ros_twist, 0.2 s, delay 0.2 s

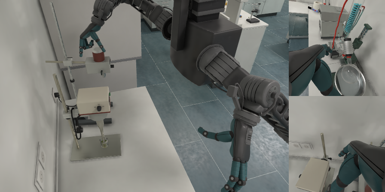R 464 -198 598, -2 46 -89, 93 -32 -19, 72, tips 15 -12 123, 15 106 124, 6 43 74, -10 40 66. L 300 548 621, 61 -30 -73, -13 -95 27, 96, tips 15 36 106, 21 -129 107, 4 -130 108, -13 -131 104. Base. Camera 579 808 1138, -27 -71 -64, -93 37 -1

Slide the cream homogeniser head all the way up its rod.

right_twist: {linear: {x: 0.000, y: 0.000, z: 0.000}, angular: {x: 0.00, y: 0.00, z: 0.00}}
right_gripper: {position: 0.072}
right_thumb: {thumb_x: 0.000, thumb_y: 0.000, thumb_z: 0.000}
right_index: {index_x: 0.000, index_y: 0.000, index_z: 0.000}
right_middle: {middle_x: 0.000, middle_y: 0.000, middle_z: 0.000}
right_ring: {ring_x: 0.000, ring_y: 0.000, ring_z: 0.000}
left_twist: {linear: {x: 0.000, y: 0.000, z: 0.000}, angular: {x: 0.00, y: 0.00, z: 0.00}}
left_gripper: {position: 0.096}
left_thumb: {thumb_x: 0.000, thumb_y: 0.000, thumb_z: 0.000}
left_index: {index_x: 0.000, index_y: 0.000, index_z: 0.000}
left_middle: {middle_x: 0.000, middle_y: 0.000, middle_z: 0.000}
left_ring: {ring_x: 0.000, ring_y: 0.000, ring_z: 0.000}
cmd_vel: {linear: {x: 0.001, y: -0.013}, angular: {z: 0.06}}
